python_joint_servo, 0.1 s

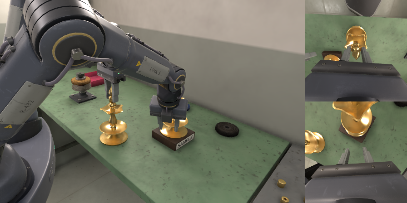R joints 4 38 20 90 -23 44 146, 556 -94 123, 21 31 -93, 84 -55 0, 41. L joints -32 23 -4 104 -18 64 59, 398 70 181, 0 0 -100, -37 93 0, 33. Torso joints 523. Base. Camera 272 -656 510, 33 84 -43, 94 -35 4
right.servo_j([0.076, 0.665, 0.347, 1.562, -0.394, 0.776, 2.552])
right.gripper.move(0.041)
left.servo_j([-0.565, 0.404, -0.078, 1.806, -0.310, 1.119, 1.035])
left.gripper.move(0.033)
torso.move(0.523)
base.move(0.000, 0.000, 0.000)

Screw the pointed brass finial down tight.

left.servo_j([-0.639, 0.408, -0.173, 1.805, -0.271, 1.113, 1.488])
